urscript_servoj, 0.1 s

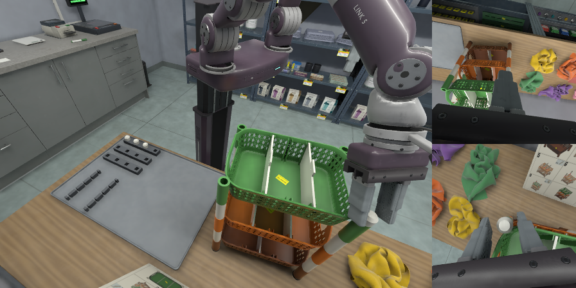R joints 13 48 0 76 -19 32 -142, 636 -358 382, 37 -26 -89, -59 -80 -1, 41. L joints -19 3 19 102 24 44 -65, 416 -2 480, 13 -34 -93, 93 37 -1, 0. Torso joints 919. Base. Camera 567 -671 680, -52 51 -68, 67 74 5
servoj([0.2201, 0.8444, 0.0020, 1.3219, -0.3345, 0.5615, -2.4758]) # right
rq_move(143) # right
servoj([-0.3382, 0.0570, 0.3374, 1.7782, 0.4117, 0.7660, -1.1275]) # left
rq_move(255) # left
set_torso([0.919])
set_base([0.000, 0.000, 0.0000])

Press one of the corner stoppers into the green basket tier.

servoj([0.2226, 0.8127, -0.0130, 1.3244, -0.3139, 0.6029, -2.4987]) # right
servoj([-0.3382, 0.0561, 0.3378, 1.7795, 0.4120, 0.7652, -1.1280]) # left
set_base([0.000, 0.000, 0.0003])
